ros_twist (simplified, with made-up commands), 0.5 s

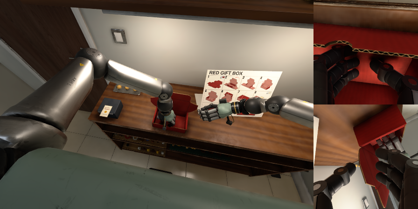R 521 -181 129, 10 78 -61, -91 33 27, 31, tips 0 -25 145, 23 24 147, 0 24 147, -23 24 147. L 479 16 19, 13 -8 -99, 3 100 -8, 15, tips 0 16 141, 23 -20 143, 0 -17 145, -23 -18 145. Base. Head 11 55. Camera 124 10 706, 56 11 -82, 19 -98 0

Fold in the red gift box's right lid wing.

right_twist: {linear: {x: 0.026, y: 0.066, z: -0.013}, angular: {x: 0.06, y: -0.14, z: 0.11}}
right_gripper: {position: 0.032}
right_thumb: {thumb_x: 0.000, thumb_y: 0.000, thumb_z: 0.000}
right_index: {index_x: 0.000, index_y: 0.000, index_z: 0.000}
right_middle: {middle_x: 0.000, middle_y: 0.000, middle_z: 0.000}
right_ring: {ring_x: 0.000, ring_y: 0.000, ring_z: 0.000}
left_twist: {linear: {x: -0.001, y: 0.000, z: -0.001}, angular: {x: 0.00, y: 0.00, z: 0.00}}
left_gripper: {position: 0.027}
left_thumb: {thumb_x: 0.000, thumb_y: 0.017, thumb_z: 0.007}
left_index: {index_x: 0.000, index_y: -0.006, index_z: 0.003}
left_middle: {middle_x: 0.000, middle_y: -0.008, middle_z: 0.002}
left_ring: {ring_x: 0.000, ring_y: -0.007, ring_z: 0.002}
cmd_vel: {linear: {x: 0.000, y: 0.000}, angular: {z: 0.000}}
head: {pan: 0.00, tilt: 0.00}
